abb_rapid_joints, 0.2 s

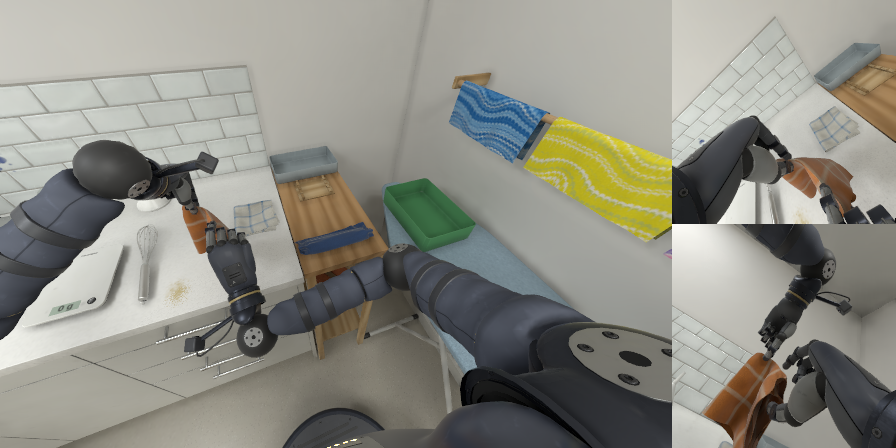R joints 54 8 -98 99 118 91 -84, 531 97 1101, 97 13 -21, 21 3 98, 37, tips 15 11 124, 15 82 125, 7 43 74, -10 40 66, -21 39 59. L joints 69 34 -55 109 38 -93 55, 600 132 1153, 17 0 -99, -99 1 -17, 0, tips 13 -37 125, 16 -52 126, 6 -45 63, -10 -43 56, -22 -42 51. Torso joints 780. Base. Head -20 46. Camera 126 -27 1493, 66 -24 -72, -34 -94 0
T_ROB_R: MoveAbsJ [54.3,8.4,-98.3,99.2,118.0,90.7,-83.6], vmax, fine, tool0;
T_ROB_R: g_MoveTo 36.6;
T_ROB_R: Set_thumb [15.1,11.2,123.9];
T_ROB_R: Set_index [15.4,82.1,125.2];
T_ROB_R: Set_middle [6.6,43.4,74.5];
T_ROB_R: Set_ring [-9.7,40.0,66.0];
T_ROB_R: Set_little [-21.4,39.1,59.4];
T_ROB_L: MoveAbsJ [68.8,33.9,-54.5,109.1,37.5,-93.1,54.8], vmax, fine, tool0;
T_ROB_L: g_MoveTo 0.0;
T_ROB_L: Set_thumb [12.6,-37.3,125.2];
T_ROB_L: Set_index [16.5,-52.0,125.8];
T_ROB_L: Set_middle [6.4,-44.9,63.0];
T_ROB_L: Set_ring [-10.3,-43.2,55.9];
T_ROB_L: Set_little [-22.0,-41.9,50.8];
Set_torso [780.3];
Set_base [0.0,0.0,0.0];
Set_head [-20.1,45.7];

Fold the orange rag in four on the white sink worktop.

T_ROB_R: MoveAbsJ [54.8,8.1,-97.3,97.5,118.7,89.1,-82.6], vmax, fine, tool0;
T_ROB_R: g_MoveTo 36.7;
T_ROB_R: Set_thumb [15.2,11.1,123.9];
T_ROB_R: Set_index [15.4,82.3,125.2];
T_ROB_R: Set_middle [6.6,43.4,74.6];
T_ROB_R: Set_ring [-9.7,40.0,65.3];
T_ROB_R: Set_little [-21.1,39.2,58.9];
T_ROB_L: Set_thumb [17.9,-64.3,114.6];
T_ROB_L: Set_index [21.1,-27.5,114.6];
T_ROB_L: Set_middle [6.4,-44.6,63.1];
T_ROB_L: Set_ring [-10.7,-42.9,55.5];
T_ROB_L: Set_little [-21.6,-41.8,50.8];
